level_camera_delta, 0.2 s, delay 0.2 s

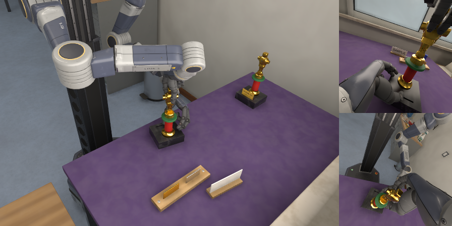R 29 554 742, 0 100 0, -29 0 96, 37, tips 15 21 124, 23 73 125, 6 73 126, -10 41 66, -21 39 59. L 44 724 778, -33 56 -76, -87 12 47, 52, tips 15 -13 124, 24 -80 126, 7 -81 125, -10 -40 66, -21 -39 60. Base. Camera 774, 3 65 76, 100 -5 0

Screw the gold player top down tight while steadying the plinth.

R500502500500501500493t500505500i500495500m501494500r500500500l500500499 L500501500500500500501t497502500i500500500m500500500r500500500l500500500 B500500500
